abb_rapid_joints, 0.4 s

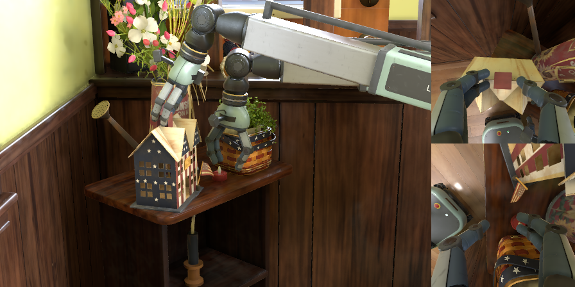R joints -2 93 158 -2 -86 32, 656 -153 801, 12 -2 -99, 86 -49 11, 46, tips 0 -33 145, 12 31 146, -12 31 146. L joints -18 102 260 -4 -76 98, 786 -59 941, 43 -8 -90, -18 -98 0, 46, tips 0 32 146, 12 -31 147, -12 -31 147. Torso joints 506. Camera 461 1502 1361, 13 -95 -30, -99 -13 -2
T_ROB_R: MoveAbsJ [-2.3,92.8,158.0,-1.7,-86.1,31.8], vmax, fine, tool0;
T_ROB_R: g_MoveTo 46.2;
T_ROB_R: Set_thumb [0.0,-32.5,145.3];
T_ROB_R: Set_index [11.5,30.8,146.4];
T_ROB_R: Set_middle [-11.5,30.8,146.4];
T_ROB_L: MoveAbsJ [-18.5,102.4,259.9,-3.8,-76.5,98.0], vmax, fine, tool0;
T_ROB_L: g_MoveTo 45.7;
T_ROB_L: Set_thumb [0.0,32.1,145.7];
T_ROB_L: Set_index [11.5,-30.7,146.8];
T_ROB_L: Set_middle [-11.5,-30.7,146.8];
Set_torso [505.8];

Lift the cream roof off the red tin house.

T_ROB_R: MoveAbsJ [-0.3,92.2,180.0,-1.2,-87.3,14.4], vmax, fine, tool0;
T_ROB_R: g_MoveTo 46.7;
T_ROB_R: Set_thumb [0.0,-32.2,145.4];
T_ROB_R: Set_index [11.5,31.2,146.4];
T_ROB_R: Set_middle [-11.5,31.2,146.4];
T_ROB_L: g_MoveTo 45.5;
T_ROB_L: Set_thumb [0.0,31.9,146.0];
T_ROB_L: Set_index [11.5,-30.6,146.9];
T_ROB_L: Set_middle [-11.5,-30.6,146.9];
